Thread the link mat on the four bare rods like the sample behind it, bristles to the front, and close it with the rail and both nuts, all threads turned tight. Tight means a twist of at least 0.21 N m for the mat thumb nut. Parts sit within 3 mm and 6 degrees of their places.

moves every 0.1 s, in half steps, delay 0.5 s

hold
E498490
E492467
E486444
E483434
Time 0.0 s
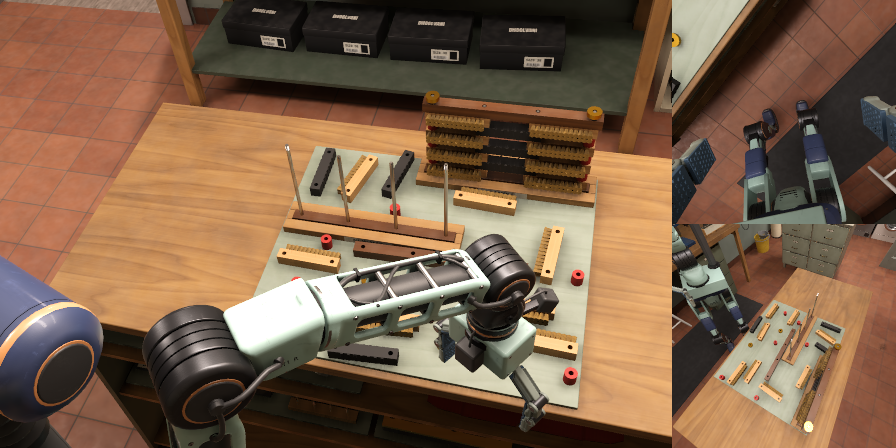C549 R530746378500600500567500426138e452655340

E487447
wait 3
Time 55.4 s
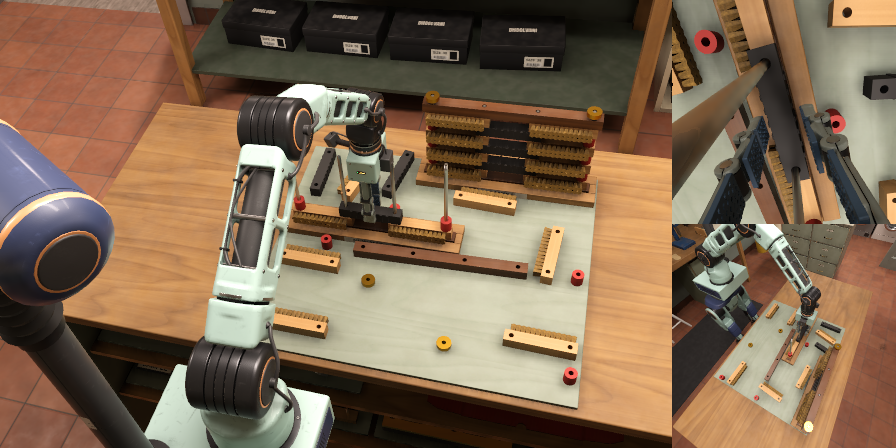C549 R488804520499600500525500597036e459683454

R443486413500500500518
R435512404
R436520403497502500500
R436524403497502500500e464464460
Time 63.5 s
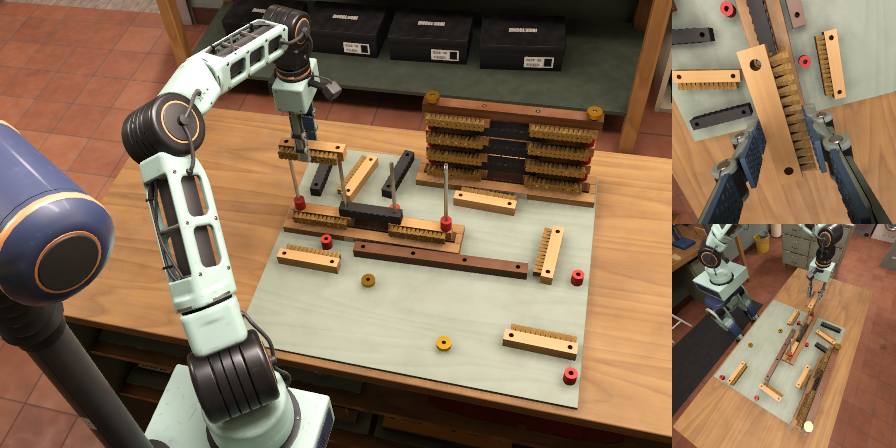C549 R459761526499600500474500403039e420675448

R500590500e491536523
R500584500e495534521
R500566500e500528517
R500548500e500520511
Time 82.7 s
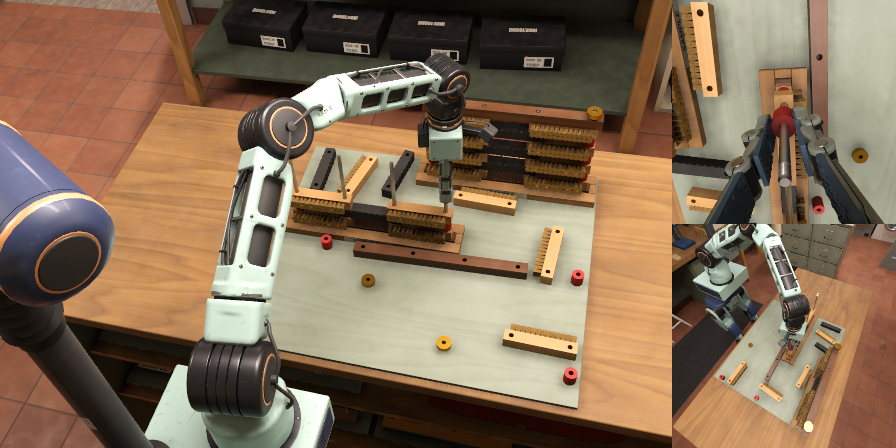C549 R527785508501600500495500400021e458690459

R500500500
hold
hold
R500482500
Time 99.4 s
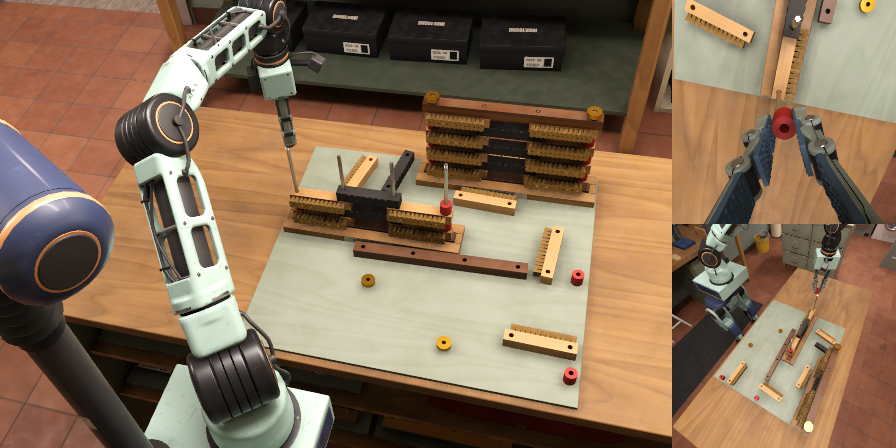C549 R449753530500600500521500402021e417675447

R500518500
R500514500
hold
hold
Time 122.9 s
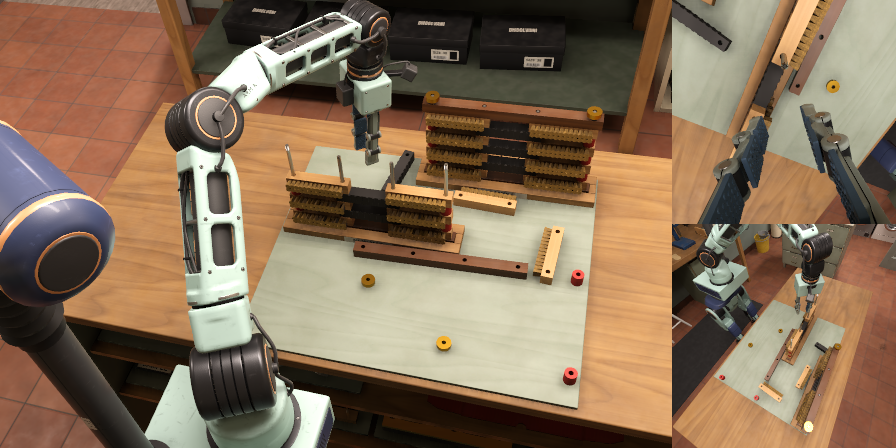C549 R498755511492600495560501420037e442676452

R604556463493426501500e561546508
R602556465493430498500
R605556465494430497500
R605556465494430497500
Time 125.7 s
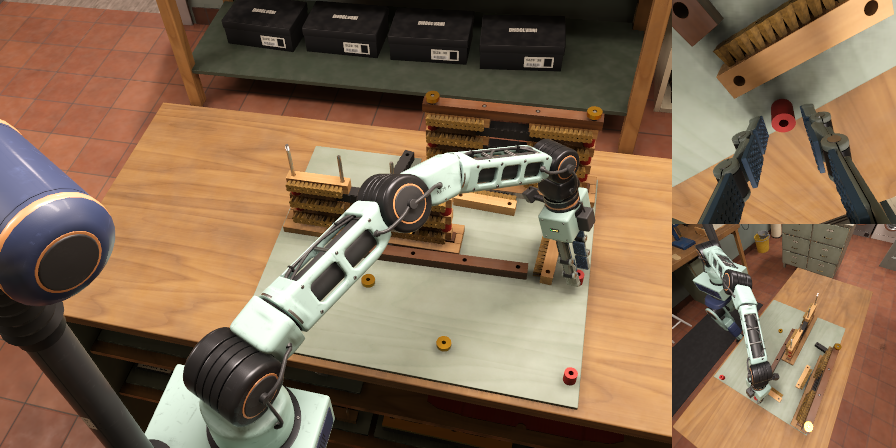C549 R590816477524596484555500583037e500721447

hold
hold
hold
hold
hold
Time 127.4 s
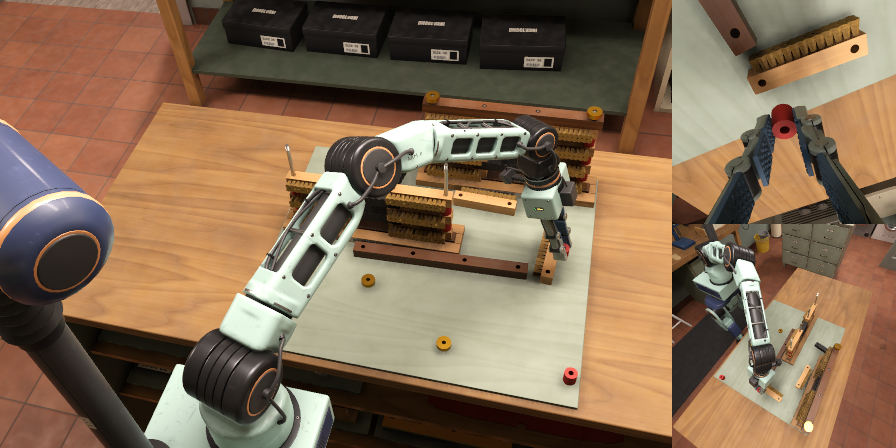C549 R576793484528596492532499595022e484694450

R429414533499468501500
R429416533500476500500
R422426534500486500500
R410442540499494501500
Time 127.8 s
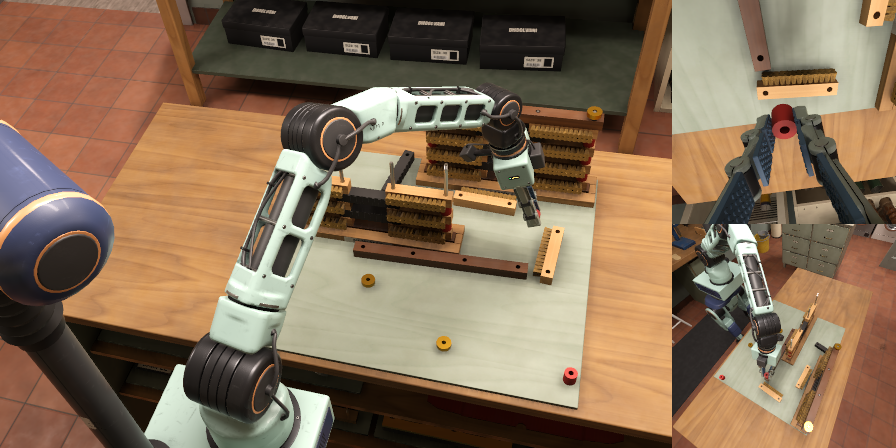C549 R562776490529596500503499600022e471675444

R408468543
R406494544e449496508
R419508537e455500511
R442512526500500500500
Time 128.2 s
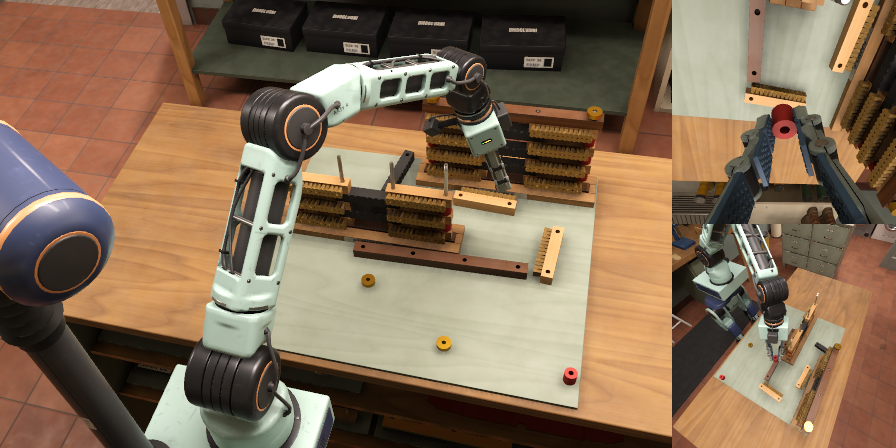C549 R547757498529595506481500598022e461664437

R472508514
R491504506
hold
hold
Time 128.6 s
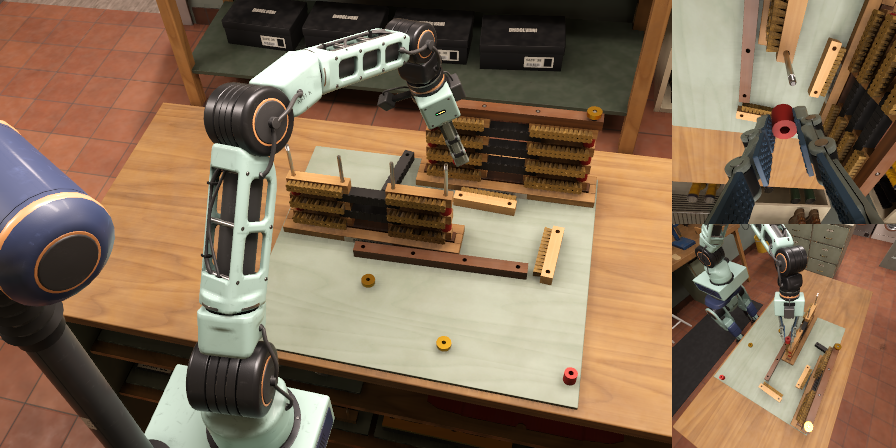C549 R526752507529596506480500598022e450662438

hold
hold
R511500497501500499500
R521502493
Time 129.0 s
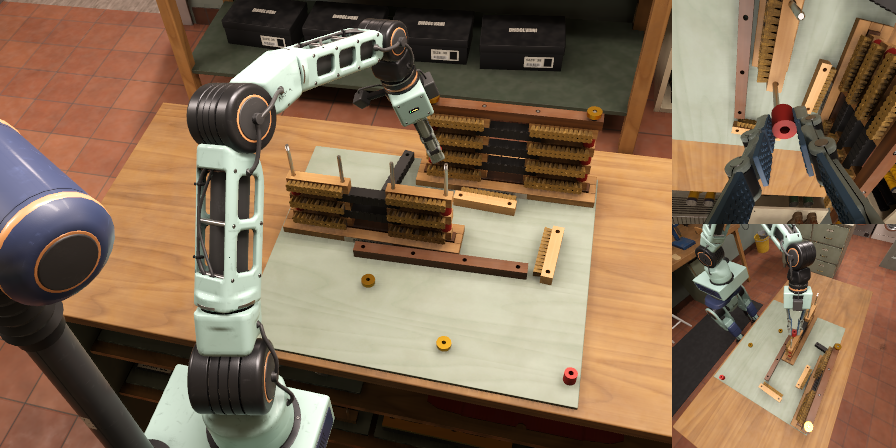C549 R521753510529596506480500598022e449662438

R524502490
R518504493
R509510497
R503516500
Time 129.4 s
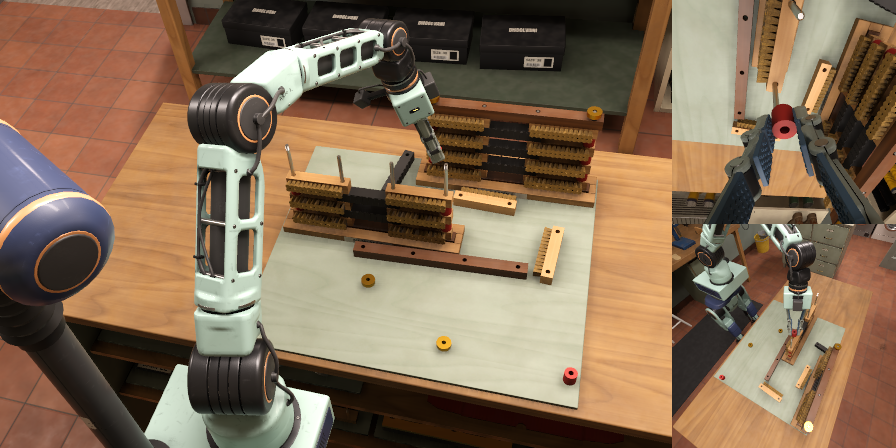C549 R522753510529595506480500598022e449662438

R500520500
R500520500
R500520500
R500518500
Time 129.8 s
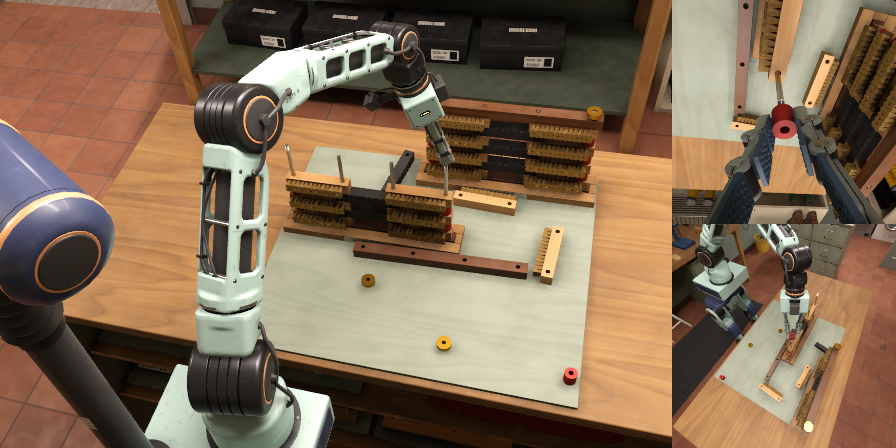C549 R526755508529595506480500598022e451663438

R500512500
hold
hold
hold
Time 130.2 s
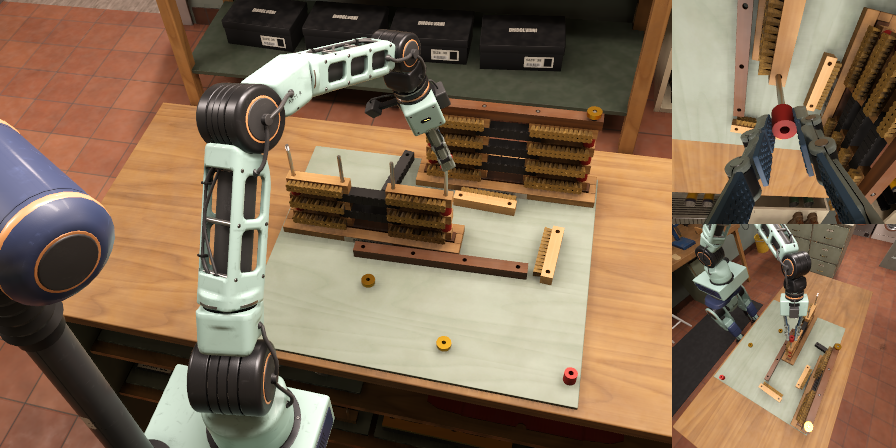C549 R526759508529595506480500598022e451664439

R500512500
R500528500
R500550500
R500564500
R500564500500500497500
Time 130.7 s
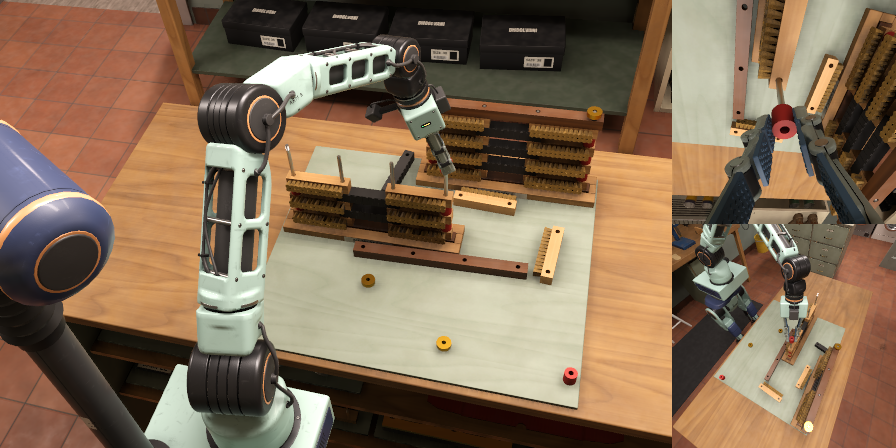C549 R526760508529595506480500598022e451664440

R500550500e496520518
R499532501e497514514
R500516500500500500513e501506507
R500508500e500502503
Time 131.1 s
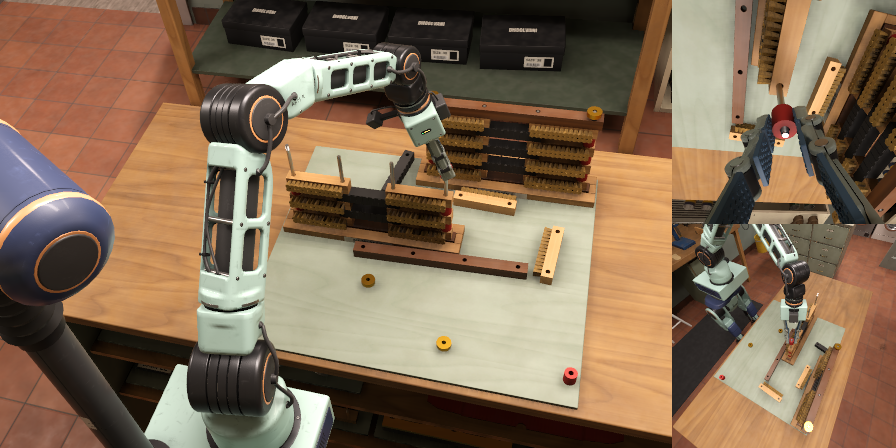C549 R526770508529595506480500598022e452667443

Re500502500
hold
hold
hold
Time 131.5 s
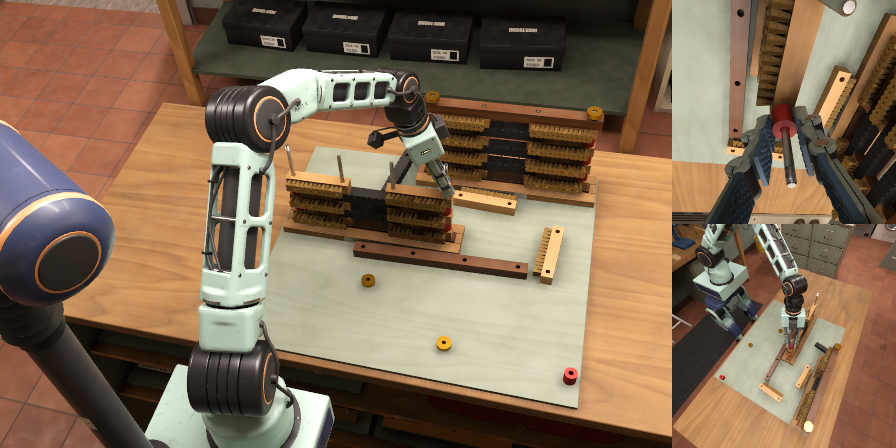C549 R525778508530595506480500598022e452670446

hold
R500482500
R500460500
R500428500
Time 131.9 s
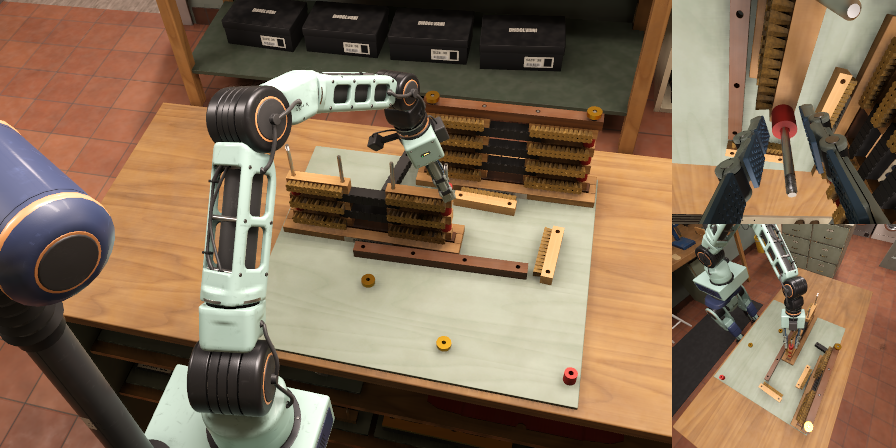C549 R526778508530595506480500598035e452670446

R501404496
R509394483e492464463
R522406465e496466462
R538456438
R553510414500500500503
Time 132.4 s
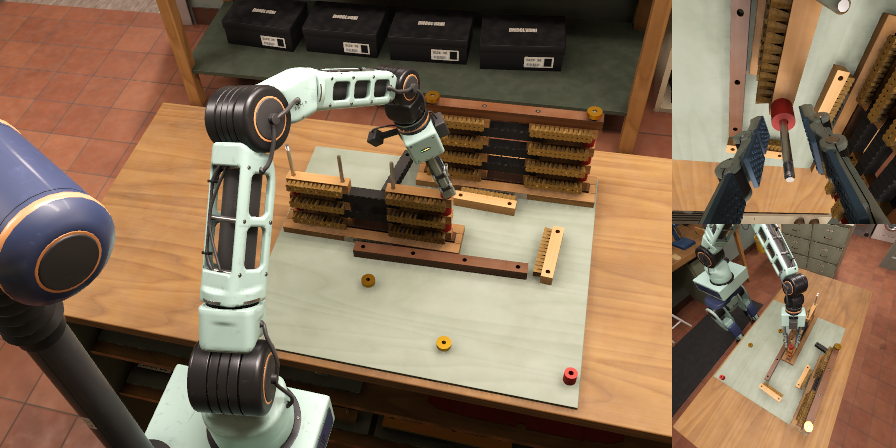C549 R525773508530595506480500598035e451667443

R558546407
R555556410500502500500
R554560412497510500500
R554558412499522501500
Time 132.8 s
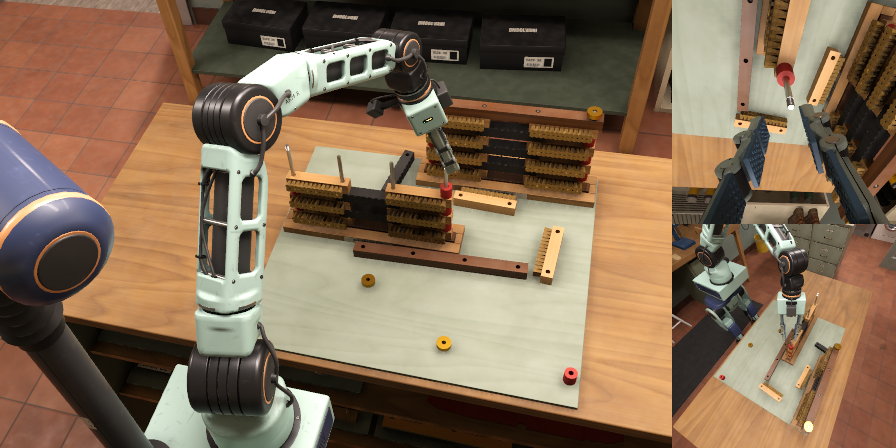C549 R530752501531595506480500598035e451659434

R554560412500534500500
R555558410500542500500e525524523
R554558412500548500500
R554558412500552500500
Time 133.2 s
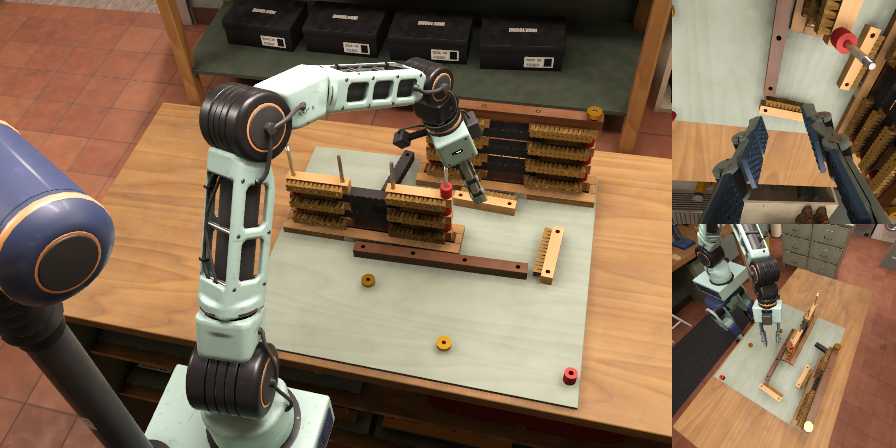C549 R540761483530595506481500598038e457657429

R554558412500554500500
R552558413500552500500
R554558412500552500500
R552558410500550500500
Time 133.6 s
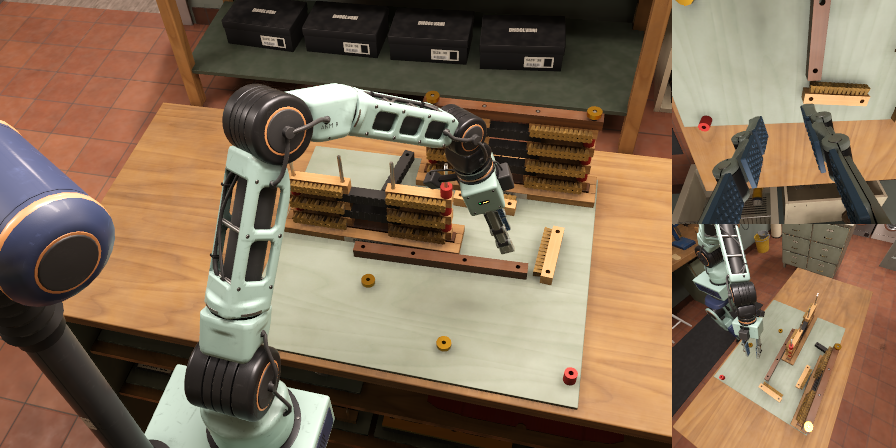C549 R552774463530595498508500600038e464662433

R551556414500544500500e559554512
R548552420500538500500e558554508
R538538441500526500500
R523524464500514500500
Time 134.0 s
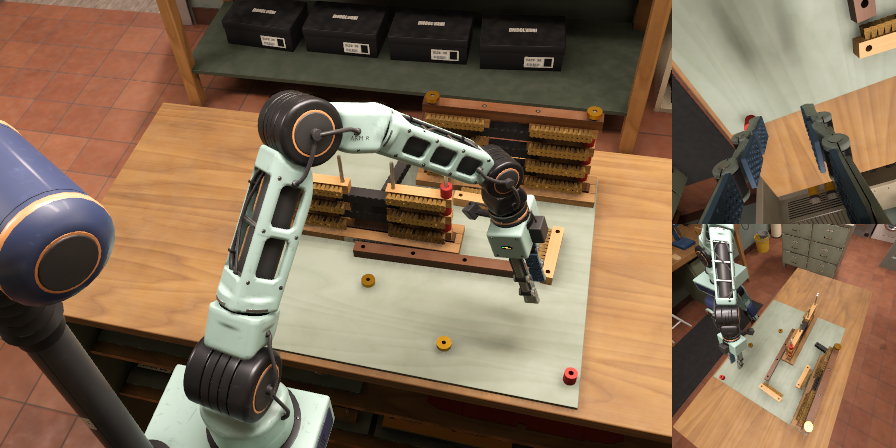C549 R565789441526596485551500586038e476671438

R510512482
hold
hold
hold
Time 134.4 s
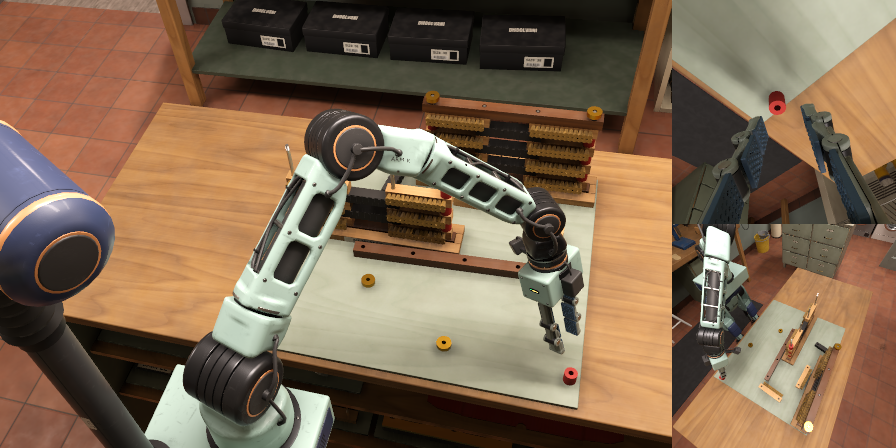C549 R574799425520596479572500570038e488682439

R499520501
R497542500
R497560500
R499564499
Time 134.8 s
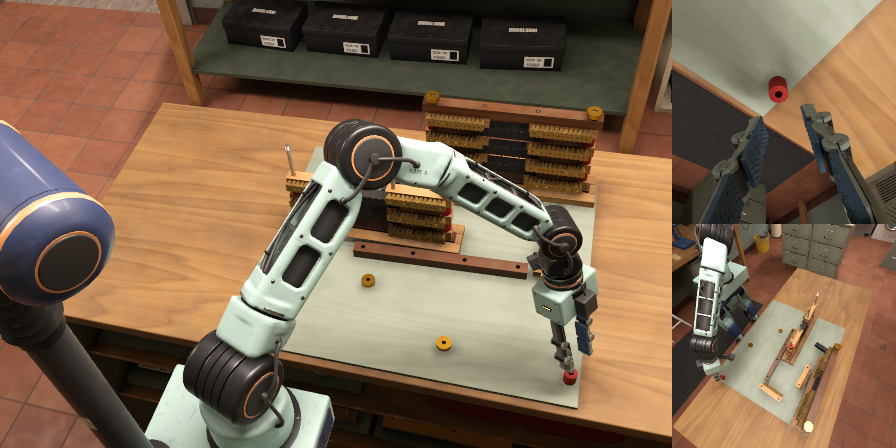C549 R576802422519596478574500567038e490683438

R500550500
R500528500
R499512501
hold
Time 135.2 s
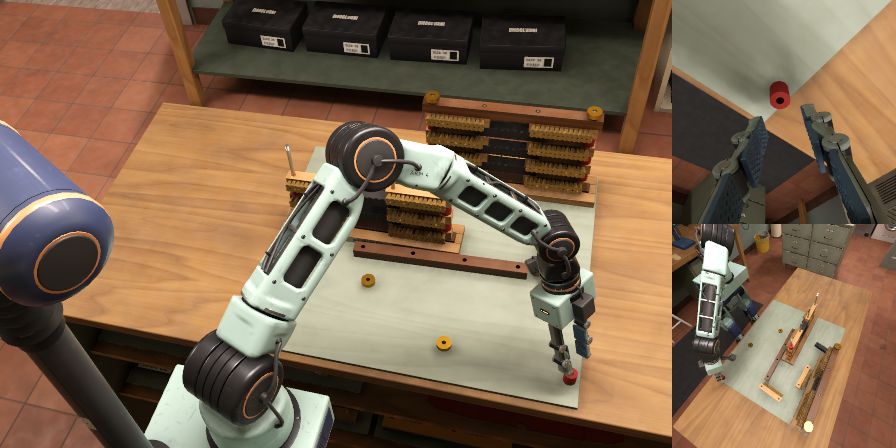C549 R576807422519596478574500567038e492687439

R500500500
hold
R500500500500500500462
hold
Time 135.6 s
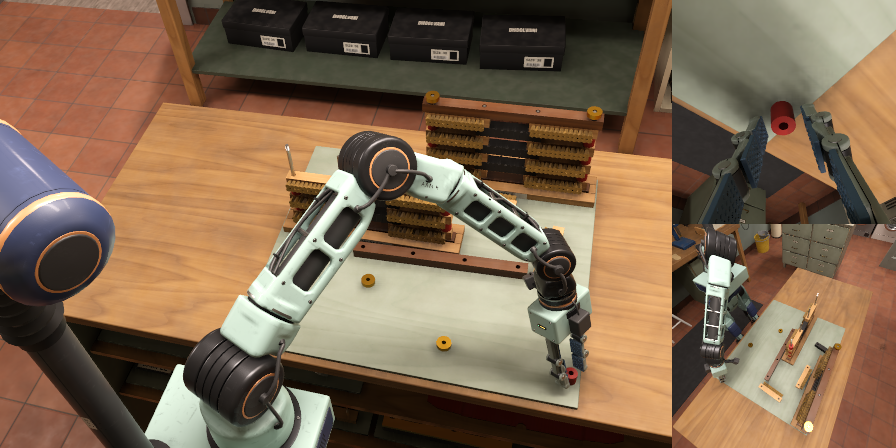C549 R575817422519596478574500567038e495692440

hold
hold
hold
hold
R500496500
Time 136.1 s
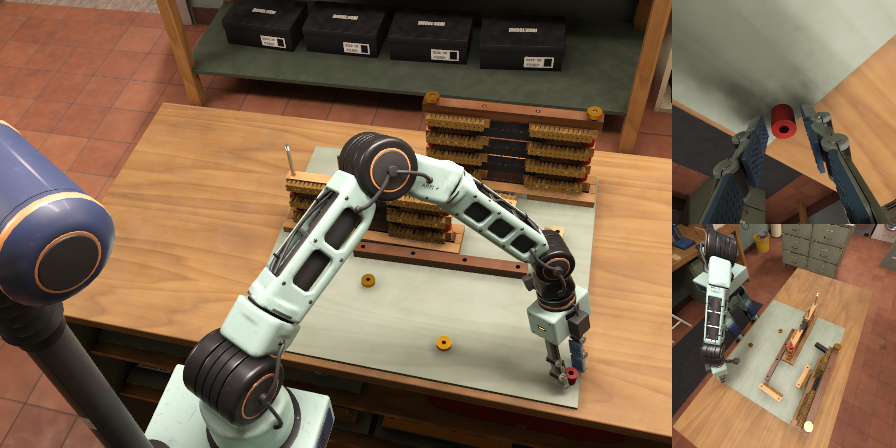C549 R575817422519596478574500567028e495692440

R496482504
R486464511500504500500
R459452532500518500500e449478528
R431446556500532500500
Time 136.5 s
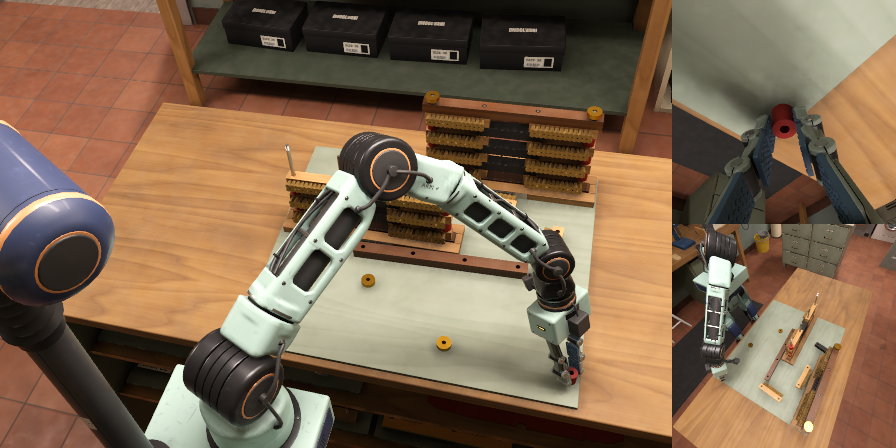C549 R575817422519596478574500567022e495692440

R414450570497544500500
R407454574499552501500
R407458574499556501500e423502539
R407458574500560500500e429504533
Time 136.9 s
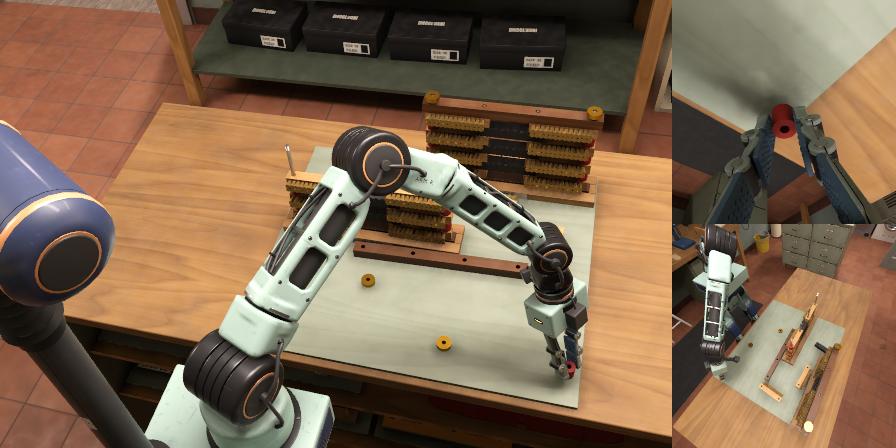C549 R571810425518596478578499562022e489687442

R406460575500564500500e437504527
R404458577500568503500e446502519
R406460575500570503500e453504515
R407458577500572503500e457502511
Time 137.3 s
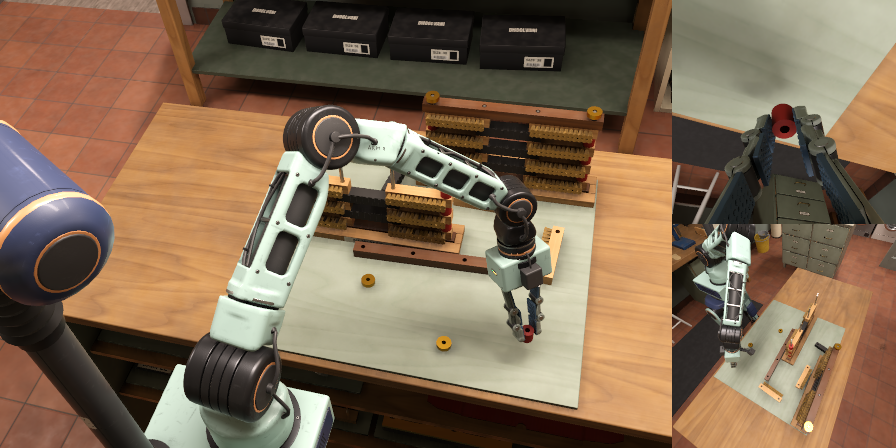C549 R550798443508596472597499525022e471685451

R407458577500572503500e459498507
R407460574501574501500e460494502
R404458577501576501500e458490499
R406456578501576501500e458488497
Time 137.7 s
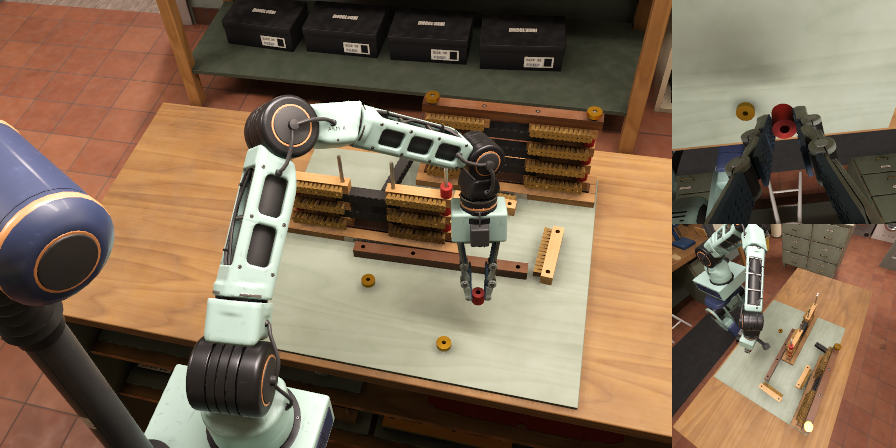C549 R532790458495596472598499481022e457685456

R406458578500574503500e455486494
R406460575500572503500e451486492
R407458577501572501500
R407458577500570500500
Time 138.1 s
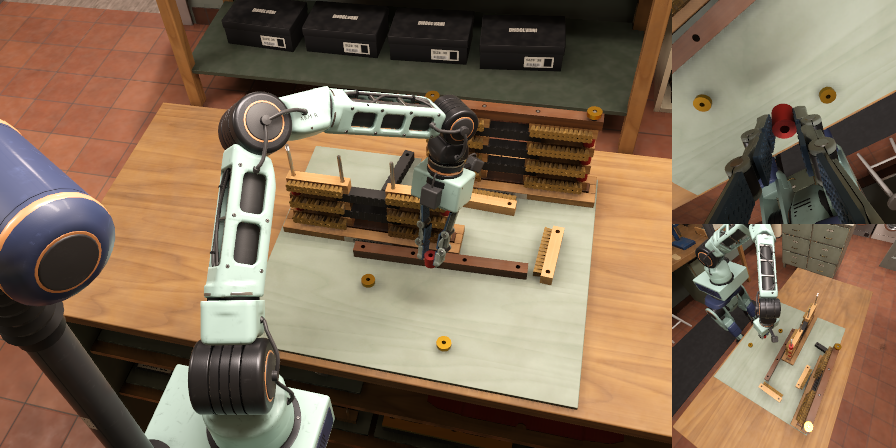C549 R512781474481596479574499432022e448684456

R407458577500568500500
R406458578501566501500e437488481
R408458575501562501500e437492481
R410458574501558501500e439494481
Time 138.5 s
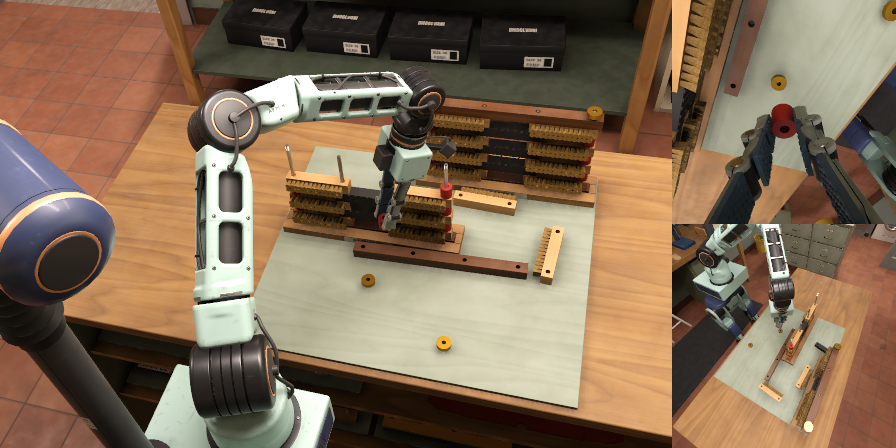C549 R489771494472596494521500402022e436680454

R410458574501552501500e444498482
R414462570500544500500
R437472553500532500500
R460480533501520501500
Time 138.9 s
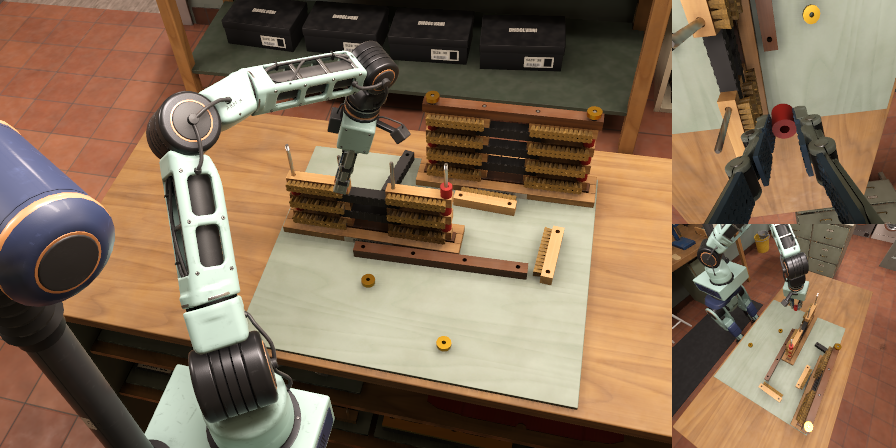C549 R471763508472596506479500402022e422677450

R483490517
R494496506501502501500
hold
hold
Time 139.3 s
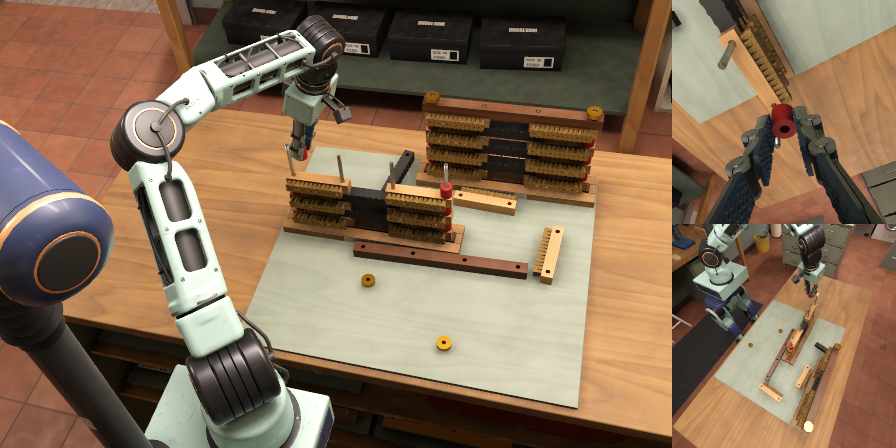C549 R453754524476596515447500415022e412677447

hold
hold
R501502499
hold
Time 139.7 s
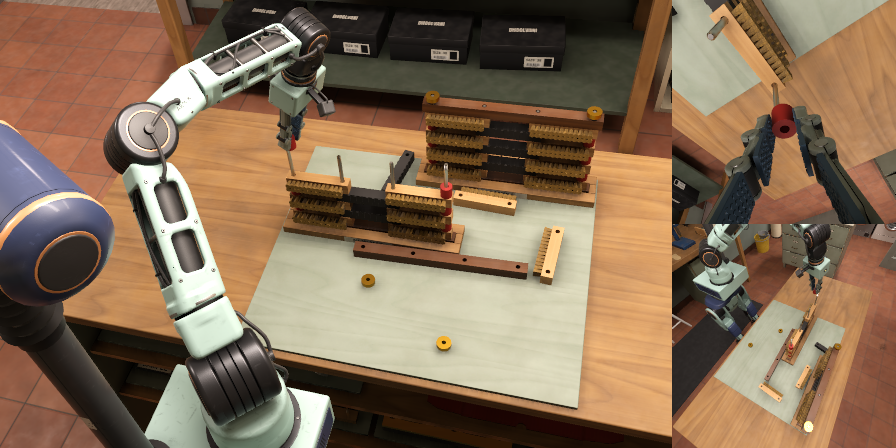C549 R451753525476596516445500416022e411677446

R501500499
hold
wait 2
R494502511
R487502524
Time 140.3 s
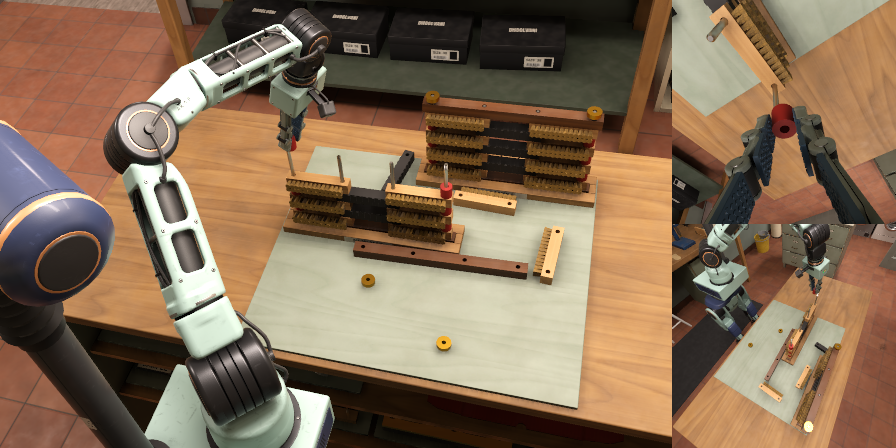C549 R451753525476596516445500416022e411677446

R486502525
R488504520
R493510510
R499516504
R500518500
R501518499e494510506
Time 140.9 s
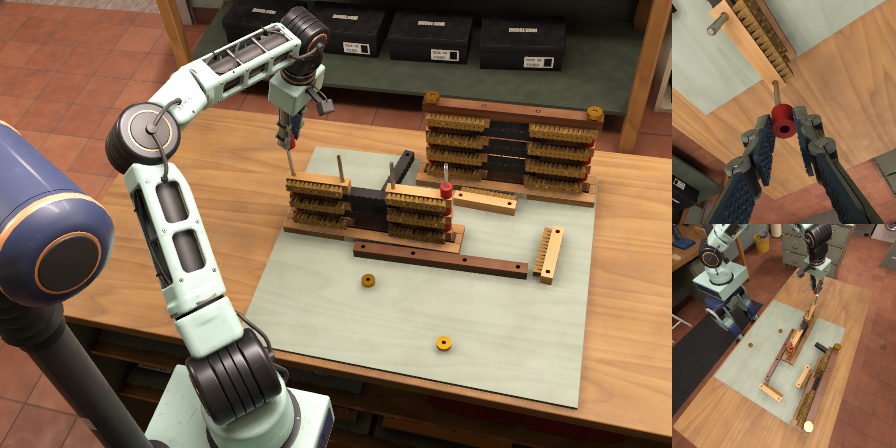C549 R450754528476596516445500416022e411679448

R500520500
R500518500
R500512500
hold
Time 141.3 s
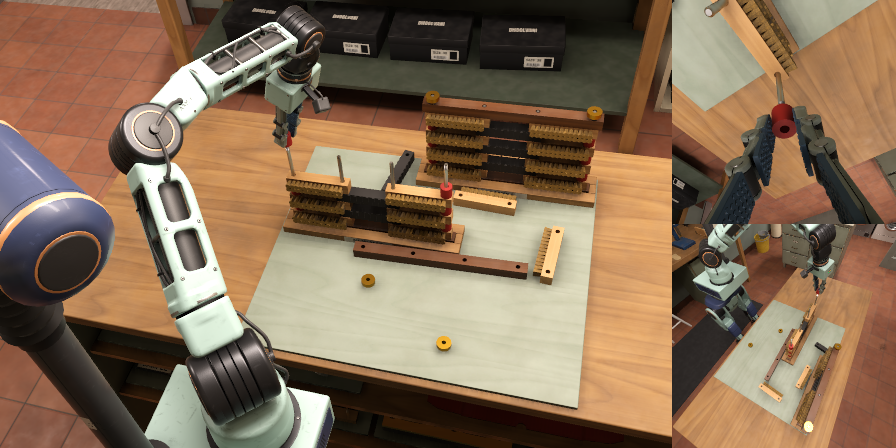C549 R449756530476596516445500416022e411680449

hold
hold
R500512500
R500528500
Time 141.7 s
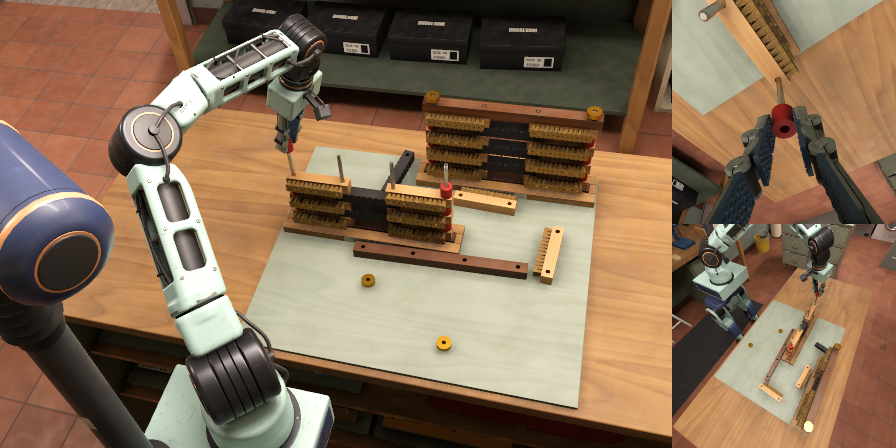C549 R449760530476596516445500416022e410682450

R500550500
R500564500e493528515
R500560500
R500550500
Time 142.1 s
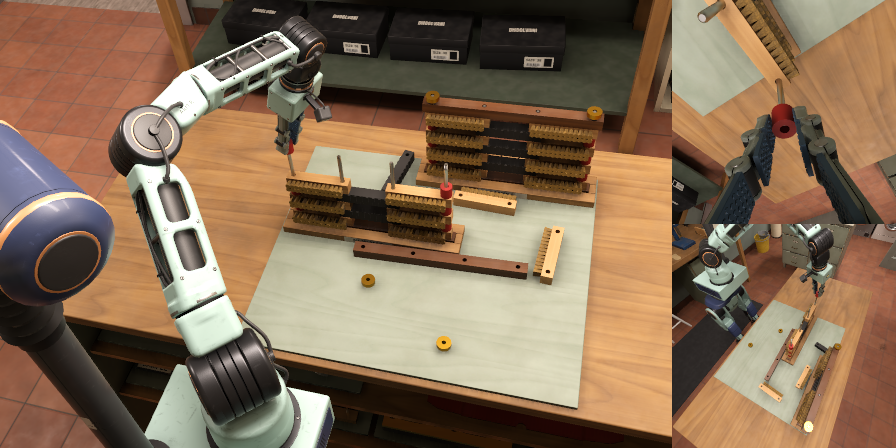C549 R449761530476596516445500416022e410682450

R500530500
R500518500500502500513
R500508500
hold
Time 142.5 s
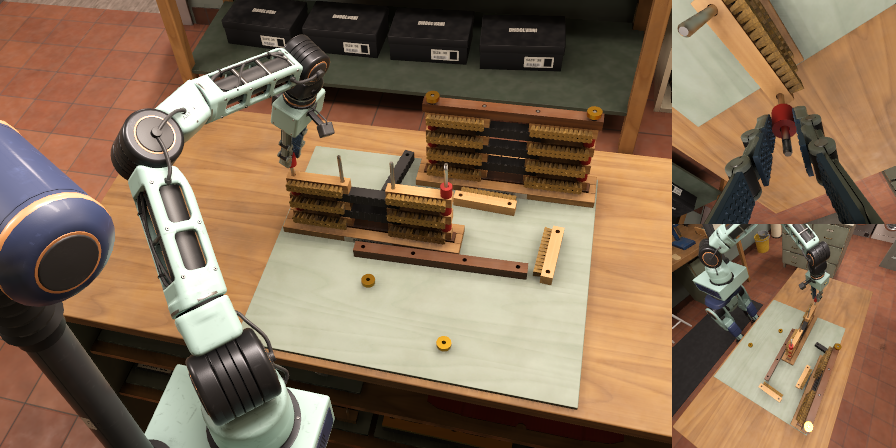C549 R449773530475596516445500416022e409687453

hold
hold
hold
hold
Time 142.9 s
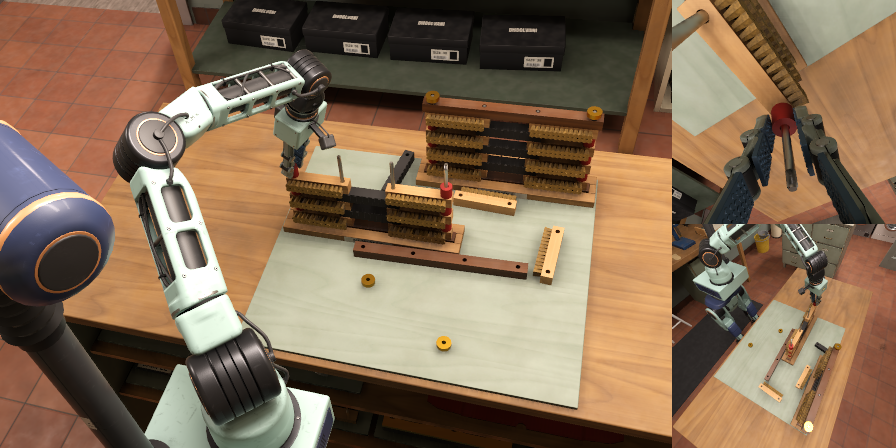C549 R449778530475596516445500417033e409689454

R500480500
R500456500
R501420499e504472485
R506398503e510468485
R525406514e533478499
R552436528499496499500e556500521
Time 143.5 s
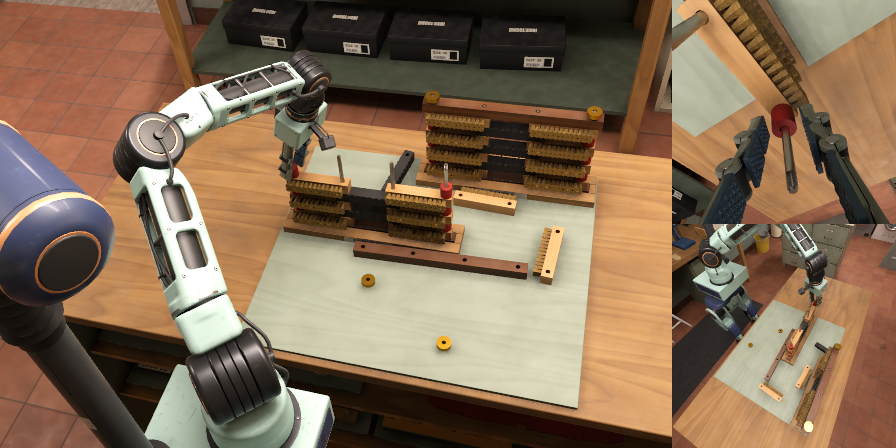C549 R449775530476596516445500417035e409688453

R573496538496476493500e576538546
R579554541492452486503
R576580541490436479500
R572576536495428474500
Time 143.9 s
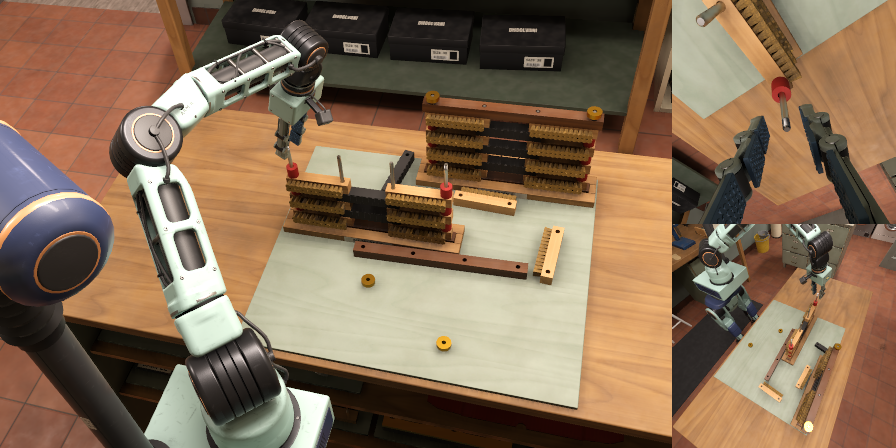C549 R451758531476596517445500417035e412682451

R563566531500426475500
R559562529503426475500
R558562533507424473500e505546517
R558562533510426473500
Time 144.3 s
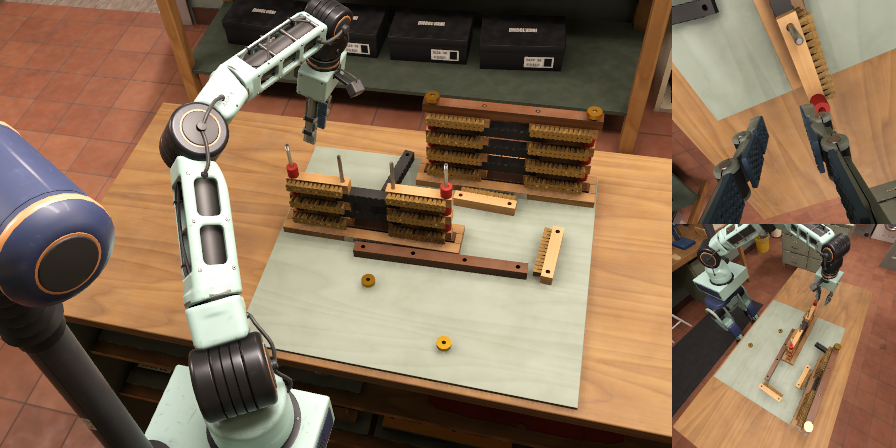C549 R467764539483598504473499404038e430695462

R558562533513426476500
R560562533516428479500
R566568536520428480500
R566570536520432483500e507514502
